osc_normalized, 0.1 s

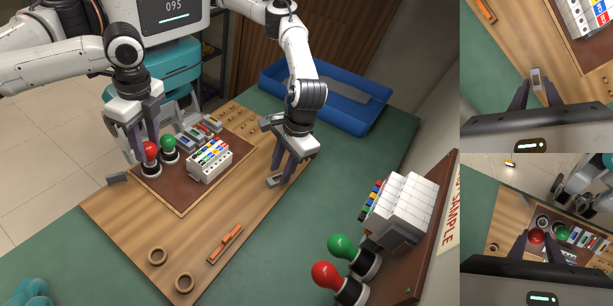R 346 -248 138, 1 -1 -100, -34 94 -1, 43. L 583 2 60, 0 0 -100, -94 33 0, 38. Base. Camera 765 -440 613, -43 52 -74, 71 70 8

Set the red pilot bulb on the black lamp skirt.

[-0.032, 0.011, -0.039, 0.004, 0.006, 0.047, 0.40, 0.000, 0.000, 0.000, 0.000, 0.000, 0.000, 0.41, 0.000, 0.000, 0.000]
